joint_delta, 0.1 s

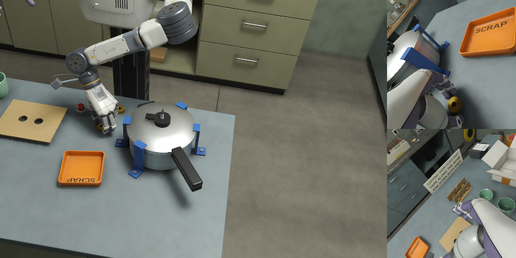R joints 108 57 -67 132 -105 99 -26, 483 -177 1155, 57 59 -58, 50 -80 -33, 96, tips 15 -12 123, 21 106 124, 4 106 125, -13 107 122, -28 104 102. L joints 101 12 -118 97 73 -91 141, 541 74 816, 0 0 -100, -59 -81 0, 37, tips 15 -21 124, 24 -73 125, 6 -73 125, -10 -41 65, -21 -39 59. Torso joints 599. Camera 1412 413 1777, -69 -3 -72, -14 99 9

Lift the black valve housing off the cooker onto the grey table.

R500500500501500500500500 L515506513508512487492522t500511500i500489500m500489500r500501501l500500500
